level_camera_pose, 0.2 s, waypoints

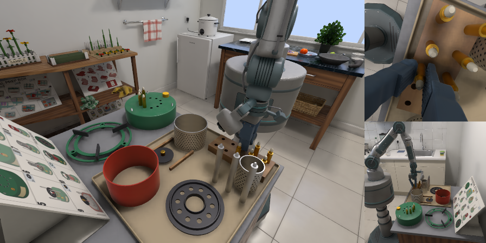R 210 400 454, 0 100 0, -64 0 -77, 14. Base. Camera 454, 1 56 83, 100 -2 0
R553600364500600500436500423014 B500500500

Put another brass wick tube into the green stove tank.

R553600364500600500436500423008
